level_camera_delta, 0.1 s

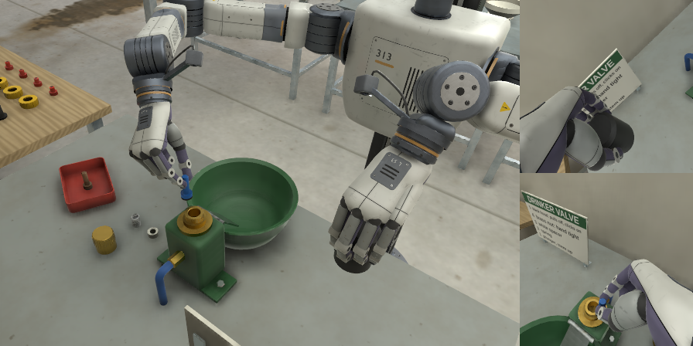R -114 490 546, 47 87 -17, -36 0 -93, 1, tips 15 35 124, 16 57 125, 6 45 63, -10 42 56, -22 41 51. L 153 436 377, 0 100 0, 72 0 70, 47, tips 14 -13 124, 21 -75 125, 4 -76 125, -13 -69 122, -28 -70 110. Base. Camera 1508, 3 65 76, 100 -5 0

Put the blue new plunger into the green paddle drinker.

R512509483499501499499t502515495i502486495m500499500r500500500l501500500 L500499500500500500485t502474495i498514497m501511497r501502499l500500500
